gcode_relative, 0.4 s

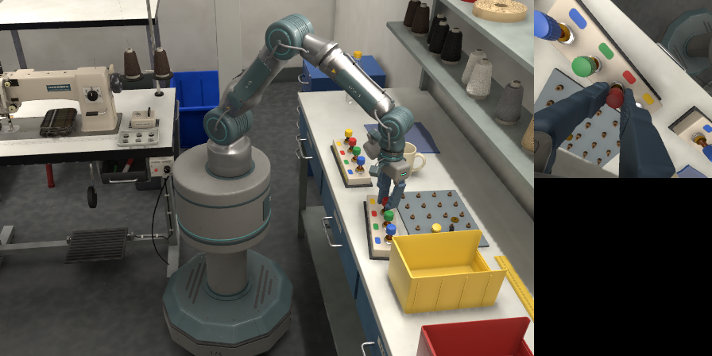R 534 -266 80, -1 0 -100, -56 83 0, 23. Camera 357 -1580 1025, -10 82 -56, 99 12 0

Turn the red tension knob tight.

G91 G1 X9.7 Y0.6 Z-0.1 A-0.3 B-0.3 C-49.6 S13.6
